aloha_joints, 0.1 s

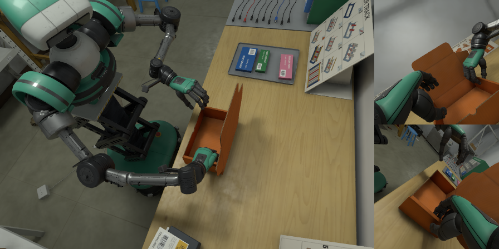R joints 60 31 -34 63 87 -86 -79, 595 -191 68, 11 11 -99, -3 99 10, 16, tips 15 32 124, 21 63 125, 5 63 124, -13 66 121, -27 63 109. L joints 71 42 -80 128 -1 -68 84, 514 -7 170, 55 -25 -80, -79 16 -59, 56, tips 15 -12 124, 21 -83 126, 4 -83 125, -12 -84 122, -26 -83 111. Torso joints 232. Base. Camera 744 -468 889, -29 44 -85, 94 31 -15
[1.239, 0.732, -1.405, 2.230, -0.019, -1.186, 1.463, 0.58, 0.015, -0.012, 0.124, 0.021, -0.083, 0.126, 0.004, -0.083, 0.125, -0.012, -0.084, 0.122, -0.026, -0.083, 0.111, 1.048, 0.548, -0.592, 1.108, 1.520, -1.510, -1.381, 0.17, 0.015, 0.032, 0.124, 0.021, 0.063, 0.125, 0.005, 0.063, 0.124, -0.013, 0.066, 0.121, -0.027, 0.063, 0.109, 0.232, 0.000, 0.000, 0.000]

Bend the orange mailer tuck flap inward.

[1.358, 0.663, -1.321, 2.174, 0.178, -1.282, 1.376, 0.61, 0.015, -0.011, 0.125, 0.021, -0.084, 0.126, 0.004, -0.084, 0.125, -0.012, -0.083, 0.122, -0.027, -0.086, 0.109, 1.094, 0.546, -0.596, 1.167, 1.513, -1.543, -1.279, 0.49, 0.015, 0.014, 0.125, 0.021, 0.080, 0.125, 0.005, 0.080, 0.125, -0.013, 0.082, 0.122, -0.029, 0.082, 0.109, 0.232, 0.000, 0.000, 0.000]
